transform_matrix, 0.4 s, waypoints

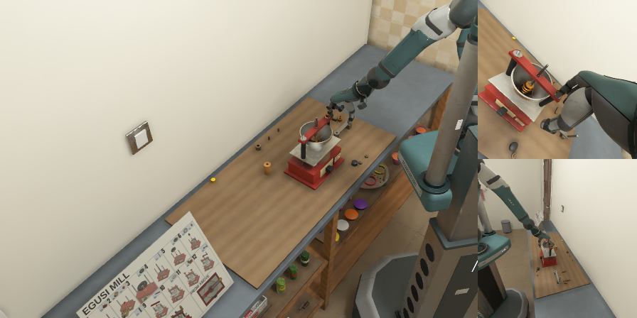R 358 321 248, 0 0 -100, 71 71 0, 39, tips 15 8 124, 14 80 125, 6 44 74. Base. Camera -890 777 1378, 70 -4 -71, -14 -99 -8
matrix: -0.707 0.707 -0.002 0.358 0.707 0.707 0.003 0.321 0.003 0.001 -1.000 0.248; gripper: 0.039; thumb: 0.015 0.008 0.124; index: 0.014 0.080 0.125; middle: 0.006 0.044 0.074
base: 0.000 0.000 0.000

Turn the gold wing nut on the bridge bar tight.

matrix: -0.712 0.702 0.000 0.366 0.702 0.712 0.001 0.336 0.001 0.001 -1.000 0.248; gripper: 0.041; index: 0.016 0.085 0.125
base: 0.000 0.000 0.001
